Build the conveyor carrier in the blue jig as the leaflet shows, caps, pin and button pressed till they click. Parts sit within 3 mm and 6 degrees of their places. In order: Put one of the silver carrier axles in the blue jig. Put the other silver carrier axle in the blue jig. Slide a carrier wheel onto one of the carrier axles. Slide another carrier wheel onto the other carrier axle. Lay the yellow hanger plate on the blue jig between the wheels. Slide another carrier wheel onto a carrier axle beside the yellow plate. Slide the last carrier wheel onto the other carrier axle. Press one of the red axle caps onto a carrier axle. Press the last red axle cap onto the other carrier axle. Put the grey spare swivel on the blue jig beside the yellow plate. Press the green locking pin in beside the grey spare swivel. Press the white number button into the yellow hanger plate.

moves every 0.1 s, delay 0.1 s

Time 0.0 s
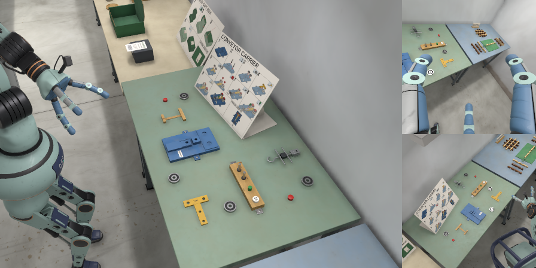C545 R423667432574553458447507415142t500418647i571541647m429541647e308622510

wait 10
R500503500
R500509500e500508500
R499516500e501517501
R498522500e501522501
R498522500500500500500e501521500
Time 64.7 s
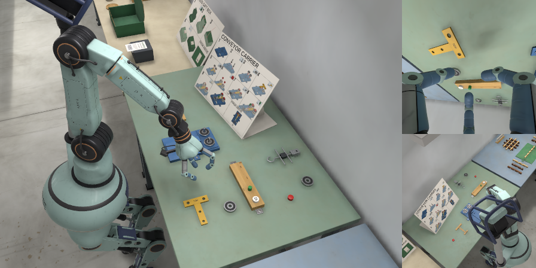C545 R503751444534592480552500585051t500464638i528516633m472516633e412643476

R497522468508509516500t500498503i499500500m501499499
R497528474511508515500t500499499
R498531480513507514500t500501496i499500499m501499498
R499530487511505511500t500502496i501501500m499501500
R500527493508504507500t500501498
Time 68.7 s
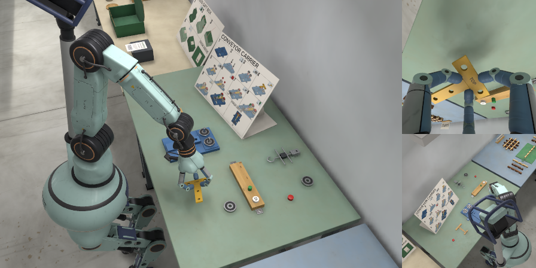C545 R502757438525595480581491559030t500478633i523513632m482510633e424645473

R502485536509518482500
R504491538513520486500
R504496538517521490500
R504499538519521493500
R504500538519521495500
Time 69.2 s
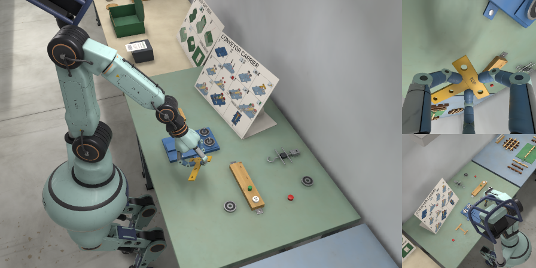C545 R503751458544589486589459521030t500478633i523513632m482510633e408643475

R505500539519521496500
R505497540519521499500
R504495539519520503500
R505498540517520509500
R506504539514520514500
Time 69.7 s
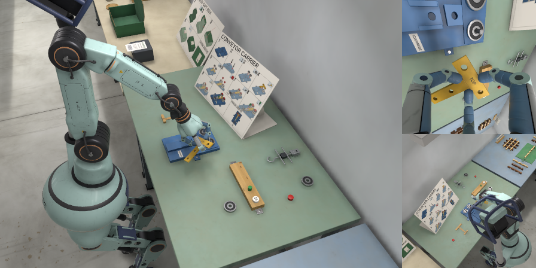C545 R505749480542591499587459471030t500478633i523513632m482510633e408643472

R507510538510518519500t500511492i487493493m516490488
R507514537507517521500
R507516538503516522500
R506517536499513520500
R504516525499508513500
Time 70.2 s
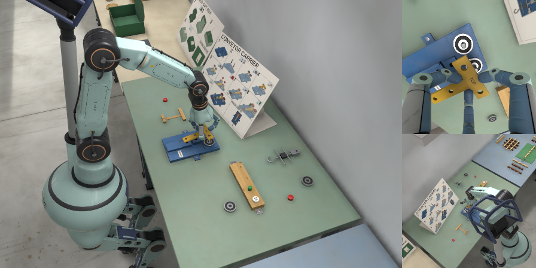C545 R508756500509600501580494440030t500478633i523513632m482510633e430646476

R502514513500504506500
R500508504
R500502501
hold
hold
R500502500
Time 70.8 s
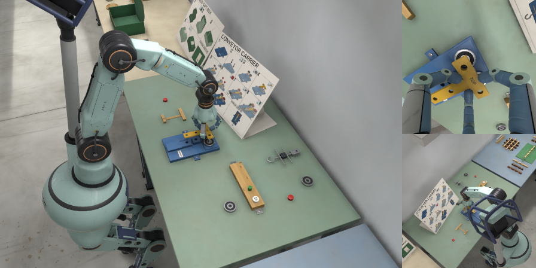C545 R508761506500600500577500436030t500478633i523513632m482510633e440650481

R500505500
R500506500
R500506500
R500507500
R499509500
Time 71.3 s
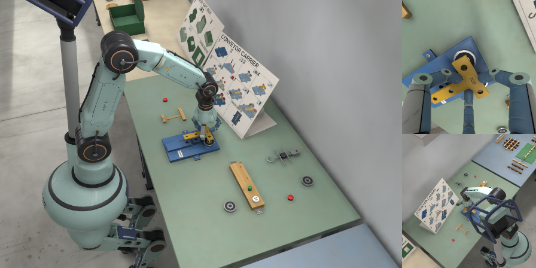C545 R508763506500600500577500436030t500478633i523513632m482510633e442651481

R499510500
R500509500
R500506500
R500503500
R500501500i487494494m515489487
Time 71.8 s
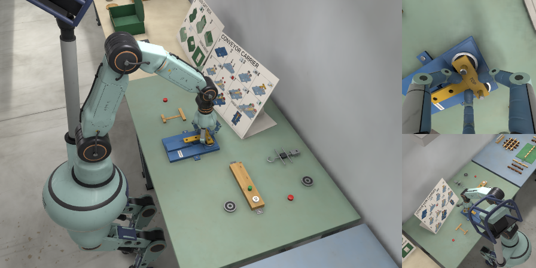C545 R508768506500600500577500436030t500478633i523513632m482510633e444652482

hold
hold
Rt500506496i494497497m508494494
Rt500501500i500499500m501500500
R500499500t500498500i502501500m498501500
Rt500495500i504502500m496502500
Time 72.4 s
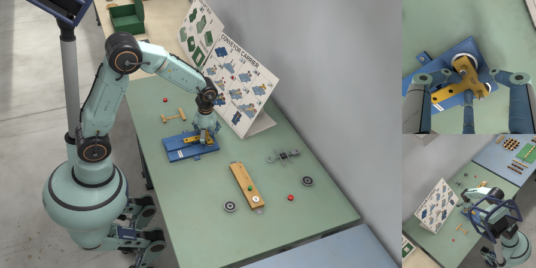C545 R508768506500600500577500436031t500477633i523513632m481510633e444652482

Rt500489501i509506507m488507502
R500499500t500489503m489507503
R500494500i504502503
R500487498500500499500t500497502i500500499
R502480491501499496500
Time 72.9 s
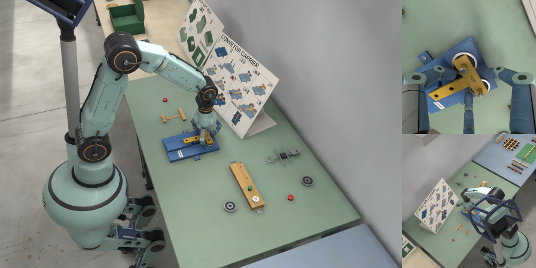C545 R508766506500600500577500436054t500465636i531518638m470517636e444652482

R504476481502497492500
R506478471502494484500
R507483463500493477500
R508486459497491475500
R509489457493490478500
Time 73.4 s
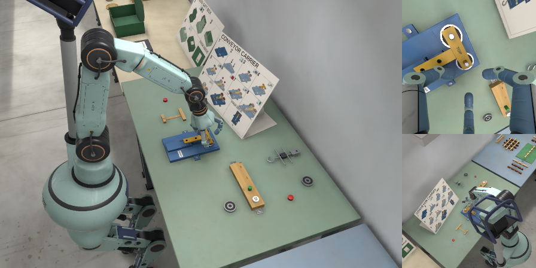C545 R512756492527596504579480443054t500465636i530518636m469517636e428646476

R512491453488489484500
R513494450485488491500
R515497447483487496500
R515499446483487500500
R515500447483487504500
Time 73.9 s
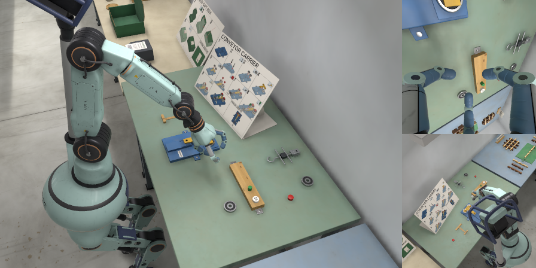C545 R520752465547588491583453470054t500465636i530518636m469517636e421644474

R515503447484487507500
R515507448488488513500
R515512450492490518500
R514517456498491522500
R512522462505492523500
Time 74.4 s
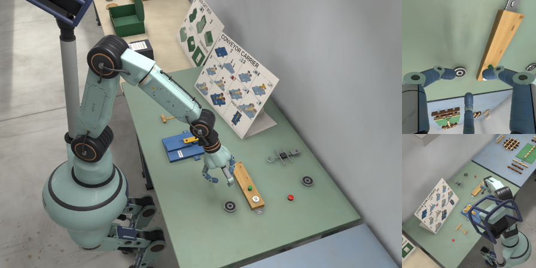C545 R527755438530594482595469499054t500465636i530518636m469517636e437648471

R510528468511492522500
R508532475513493518500
R505527486508496511500
R502519496503499504500
R500510500
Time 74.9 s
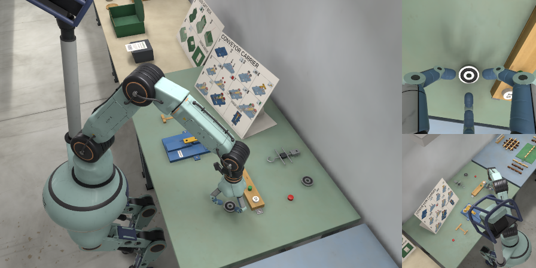C545 R531770425500600500600500509054t500465636i530518636m469517636e462662457

R499503500500500500500
hold
hold
R501506500t500502498i498499497m502499498
R501511499t500504497i497498499m504498499
R500512499t500501498i500499500m501500500
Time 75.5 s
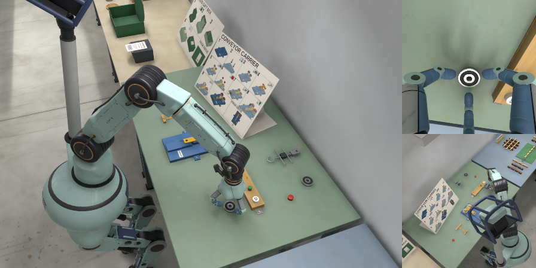C545 R531772425500600500600500509053t500466636i530517636m470517636e464664456

R499508500t500502499i498499500m503499499
R500504500t500504499i494497498m506497498
Rt500507498i490495496m509495496
R500501500t500498500i502501499m498501499
Rm496502500
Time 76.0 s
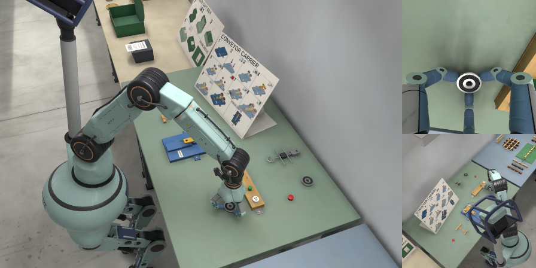C545 R531776425500600500600500509041t500471633i525514634m475514634e465665455

Rt500497501i496498498m503498499
Rt500504499i489494495m510494496
R500501500t500509497i484491492m515491492
Rt500500499i499500500m501500500
Rt500503498i496498498m505498498
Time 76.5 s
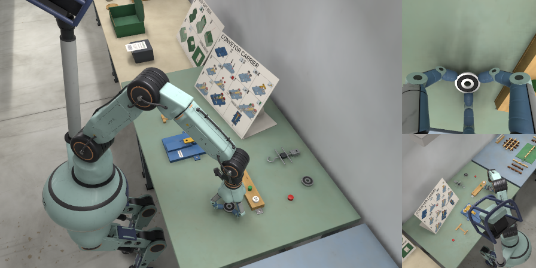C545 R531776425500600500600500509039t500469633i523513632m477513632e466665455

Rt500507497i491495496m510495496
Rt500510496i487493493m514493493
hold
R500499500
R500492500
R500483502499499498500
R497472508493497492500m512493493
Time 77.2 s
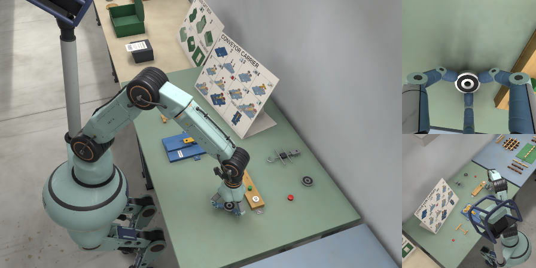C545 R531774425500600500600500509039t500470633i523513632m477513632e465665455

R494464516487495486500
R491464526485493481500
R490469533486492479500
R488477540491490481500
R487483547495487484500
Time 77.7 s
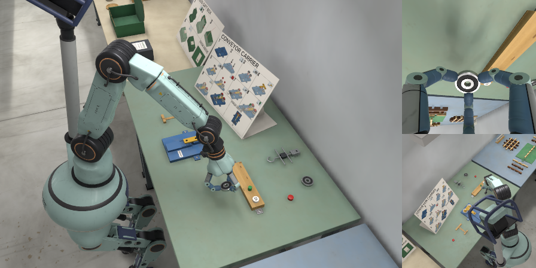C545 R527757437532593480593473523039t500470633i522513632m477512632e443650468

R486490551499485490500
R486495553501485496500
R487499552501485500500
R487500553502484502500
R487500554503483502500
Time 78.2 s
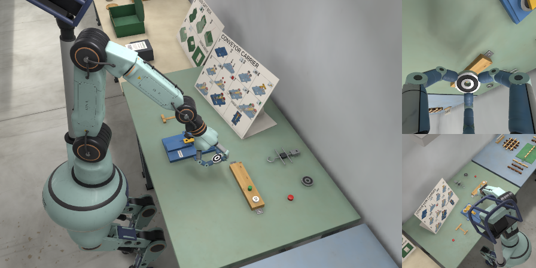C545 R520753465548587490579462548039t500470633i522513632m477512632e423644474

R487501554503483503500
R487502554503485507500
R488504553502486512500
R490506549501487519500
R492507545499489525500
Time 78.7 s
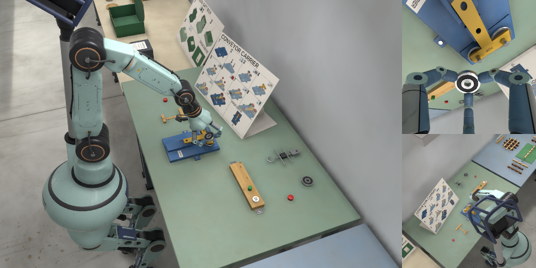C545 R512754494537593505568470567039t500470633i522513632m477512632e421644474

R493508544496492526500
R493509540494493523500
R495511528496495515500
R497512515499498507500
R498508505
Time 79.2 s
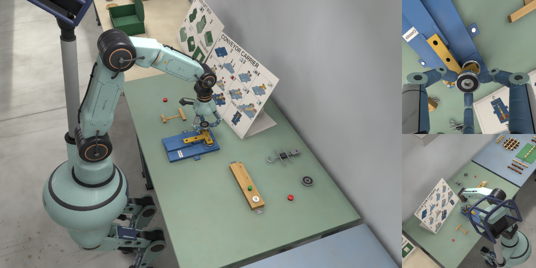C545 R508759513501600500564499577039t500470633i522513632m477512632e439650482

hold
hold
hold
R502503501
R502506502
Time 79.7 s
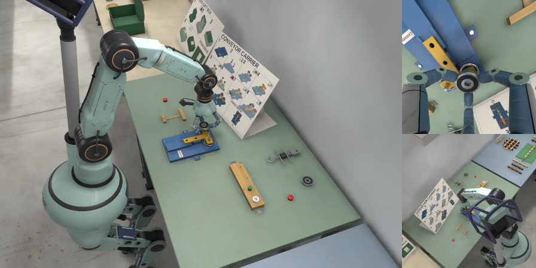C545 R507761514500600500564500577039t500470633i522513632m477512632e441651483

R501507502
R500507501
R500508500
R500508500
R500507500
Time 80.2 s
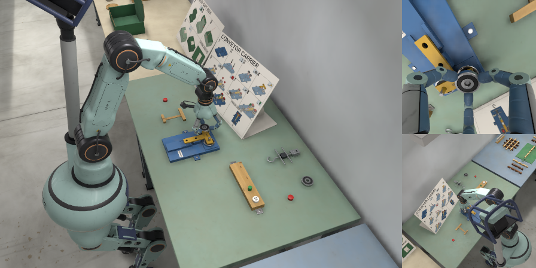C545 R508765514500600500564500577039t500470633i522513632m477512632e444652484

R500506500
R500504500
hold
hold
Rt500506497i491494495m510496495
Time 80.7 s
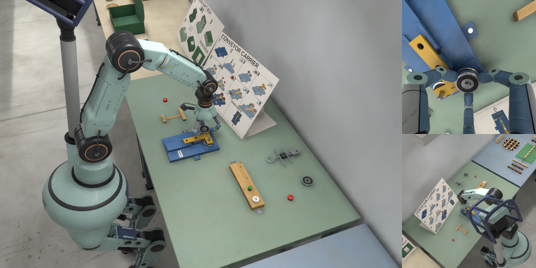C545 R508767514500600500564500577039t500470633i522513632m477512632e445653485

R500499500t500502499i497498499m504498499
Rt500499501i501500500m499500500
Rt500497504i502502500m497501500
Rt500495506i503503499m496502499
R500499500t500496506
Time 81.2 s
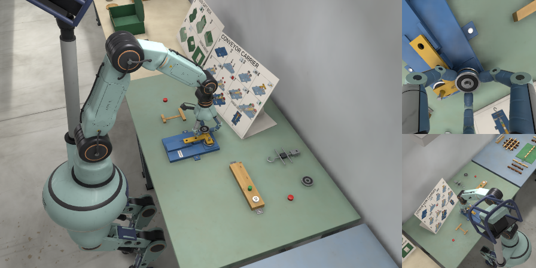C545 R508767514500600500564500577043t500467635i525514632m475514633e445653485

R500495499t500495505i502501500m498501500
R501490498t500496502
R506481494502500496500t500495501
R513474488504500491500t500503496i503502504m497502504
R520476481505500484500
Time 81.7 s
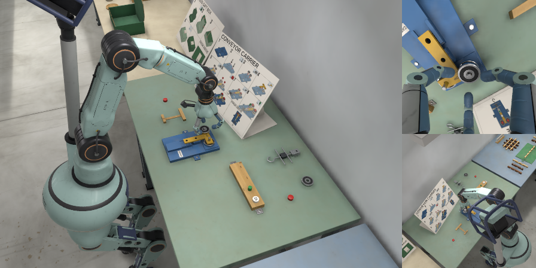C545 R510760513504600502564495577051t500462640i527515632m472515632e442651483

R526481476505500478500t500503497i503502503m498502503
R530485473504500476500
R533489471502501476500
R535494470499501482500
R537497469496501488500
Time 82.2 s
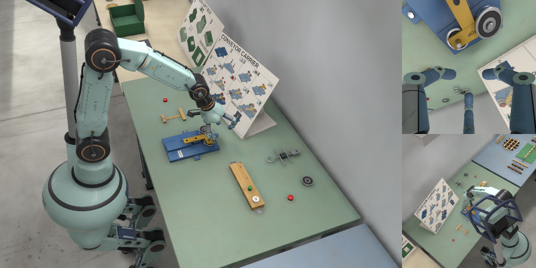C545 R527751499542590509557466575053t500466636i530517636m470517636e431646476

R540500467495502493500
R541502466494502496500
R540502467494502498500
R540502467495502501500
R541504467495502507500
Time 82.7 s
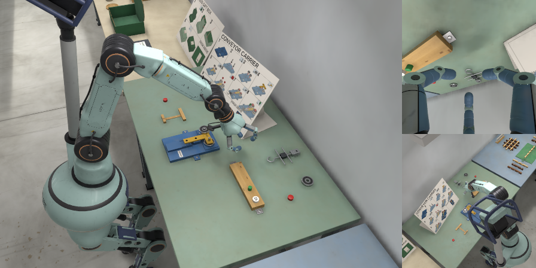C545 R548751481550587500556468577053t500466636i530517636m470517636e442650476

R541505468495501514500
R539506470497501520500
R536505472500501523500
R530505477502501521500
R526505481504500517500
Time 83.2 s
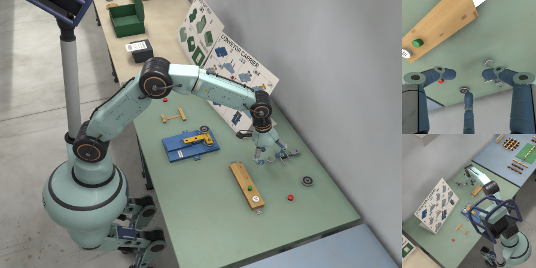C545 R568753465519598495564491577053t500466636i530517636m470517636e470668472

R522505484504500514500
R516506487502500509500
R510506491501500504500
R505503496501500501500
hold
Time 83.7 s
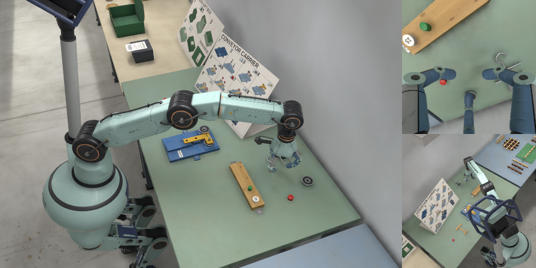C545 R577756458500600500565500576053t500466636i530517636m470517636e490695465

hold
hold
B506497500
B518490500
B532482500
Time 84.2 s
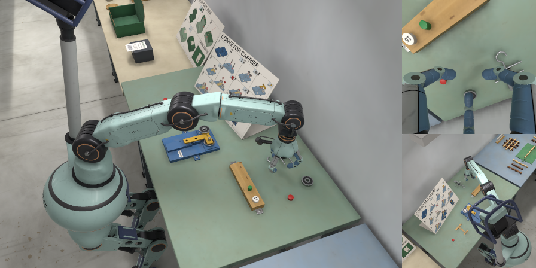C545 R578756458501600500564500576053t500466636i530517636m470517636e491696464

B541477500
B545475500
B541477500
B532482501
B519490501
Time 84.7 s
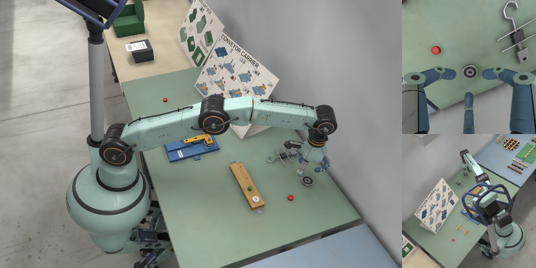C545 R604757454500600500564500576053t500466636i530517636m470517636e514696460

hold
hold
hold
hold
hold
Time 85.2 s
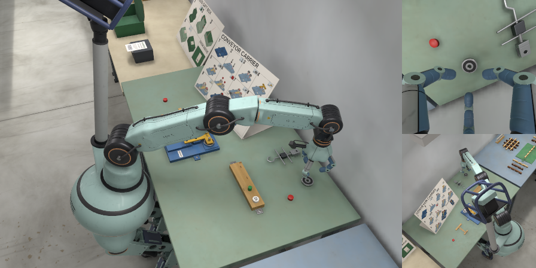C545 R606756453500600500564500577053t500466636i530517636m470517636e520696460

hold
hold
R500504500
R499511499
R499524499
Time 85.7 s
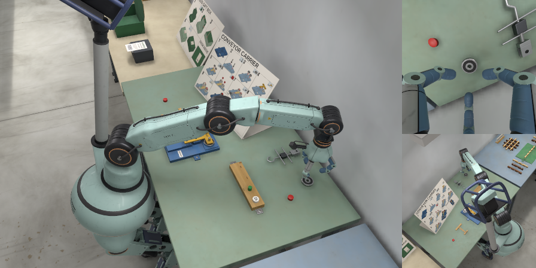C545 R606758453500600500564500577053t500466636i530517636m470517636e520696460

R500533500
R500530501
R500519500
R500509500
hold
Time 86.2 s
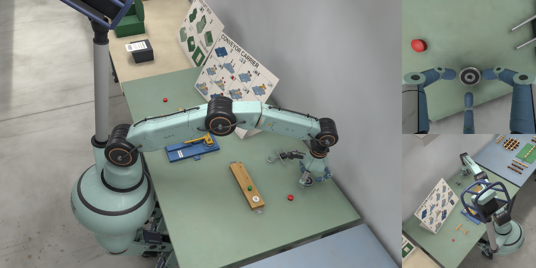C545 R606771453500600500564500577053t500466636i530517636m470517636e520697460

hold
hold
R500506500t500502498i499499499m501500499
R500511501t500504497i495497498m505498498
R500511501t500502498i498499499m502499499
R500508500t500503499i495497499m505497499
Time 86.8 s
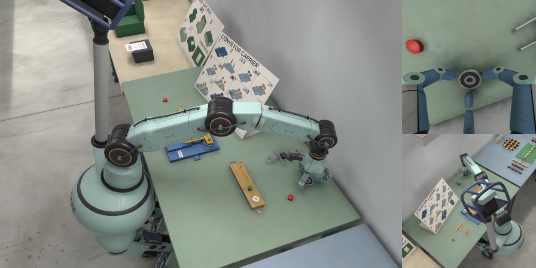C545 R606773453500600500564500577050t500468634i529517635m471517635e521698460

R500504500t500505499i493496498m506496498
Rt500505498i493496497m506496497
R500500500t500497500i504502499m497502499
Rt500495501i505503500m496503500
Rt500494501i505504500m495504500
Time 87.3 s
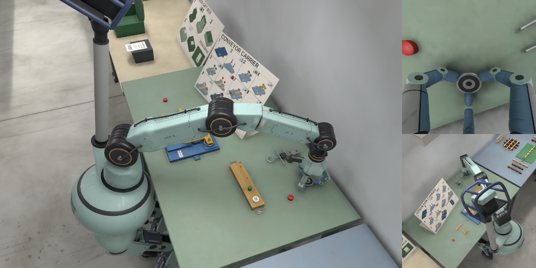C545 R606776454500600500564500577042t500471633i525514634m474514634e521699460

Rt500503499i498499499m498501499
Rt500505499i496498499m500500499
R500501500i495497499m501499500
Ri495497500
Rt500496501i499500500m501499500
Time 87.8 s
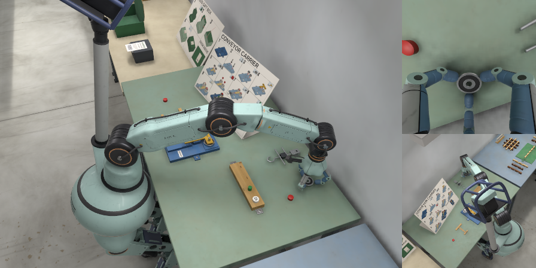C545 R606776454500600500564500577045t500471633i526515633m471517633e521699460

Rt500500499i496498498m506497498
Rt500504498i492495495m511494495
Rt500509495i487492492m514492492
R500497500t500508496m512493493
R500490500t500510496i487493494m513493494
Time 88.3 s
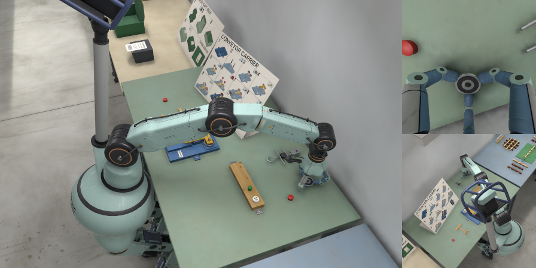C545 R606776454500600500564500577039t500471632i522512631m475514632e521699460

R497480502499499497500t500510496
R491471505496496489500
R484465508494494482500
R475466512493492478500
R468472515493491477500
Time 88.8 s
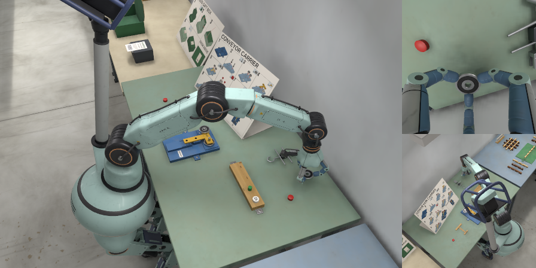C545 R603764455515599496560494580039t500471632i522512632m475514632e510680464

R459479519494489478500
R453485522495487481500
R451491523496485490500
R450496524495484498500
R451499524495484502500
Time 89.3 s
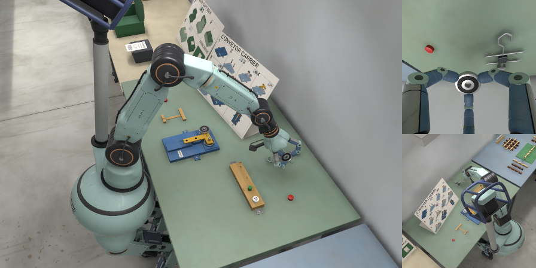C545 R582753466551586494536485592039t500471632i522512632m475514632e477653469

R450500525495483503500
R450500525495483503500
R450500525495482503500
R450500525496482504500
R451501525497483505500
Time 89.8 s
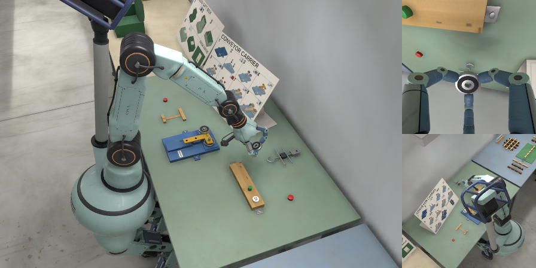C545 R555753479550587502505495600039t500471632i522512632m475514632e456645470

R451503525497484508500
R452504525497485513500
R457505523497487519500
R461507522495488525500
R465508521493490526500
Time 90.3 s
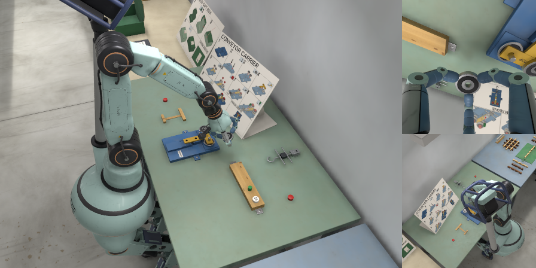C545 R528754492533594508477500597039t500471632i522512632m475514632e442643466

R467509519493493524500
R477511513495496516500
R488511507498498507500
R496507503
R498503501
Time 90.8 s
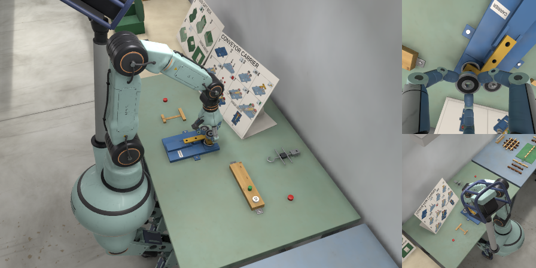C545 R513760499501600500466501594039t500471632i522512632m475514632e451644469

R500501500500500501500
R500500500
R500500500
R499503500i486494493
R498507500
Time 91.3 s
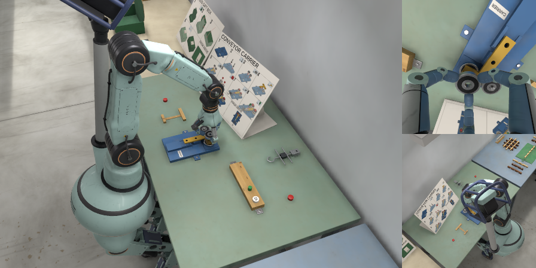C545 R513761499500600500466500594039t500471632i522512632m475514632e451644469

R498508500
R499507500
R500507500
R500508500
R500508500
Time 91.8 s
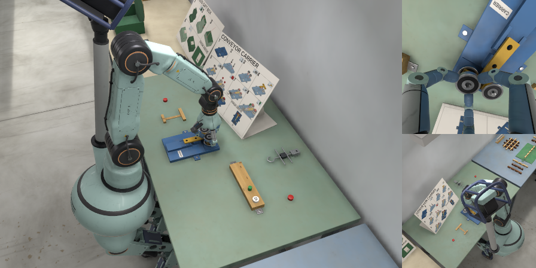C545 R512765499500600500466500594039t500472632i521513632m475514632e454645470

R500506500
R500503500
hold
hold
Rt500507497i490494495m510494495
R500499500t500502499i496498499m504498499
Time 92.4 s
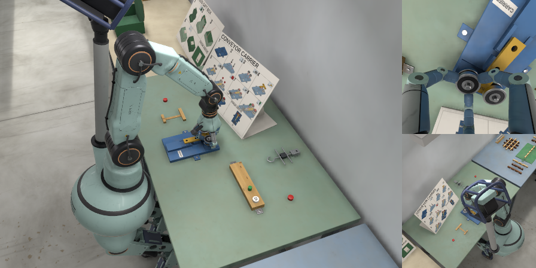C545 R512767499500600500466500594039t500472632i521513632m475514632e456645471

Rt500499500i501500500m499500500
Rt500497500i502502500m498502500
Rt500495502i504503499m496502502
R500499500t500495503i507504503m496503504
R500494500t500497502i506503503m497502503
